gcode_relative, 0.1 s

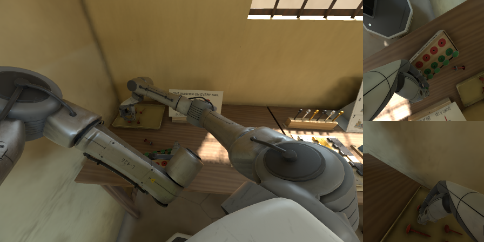R 770 -131 847, -16 11 -98, 56 83 0, 0, tips 19 45 122, 20 57 123, 7 47 73, -11 44 65. L 425 -231 915, 84 -49 -22, 19 -11 98, 2, tips 17 -42 134, 26 -61 135, 6 -60 135, -11 -47 60. Base. Head -34 43. Camera 125 -49 1387, 60 -41 -69, -57 -82 0

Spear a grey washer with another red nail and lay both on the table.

T1 G91 G1 X-0.3 Y-0.8 Z5.5
T1 M100 (middle) 0.1 0.1 -2.7
T2 G91 G1 X0.0 Y0.0 Z0.0 A0.0 B0.0 C0.0 S0.0
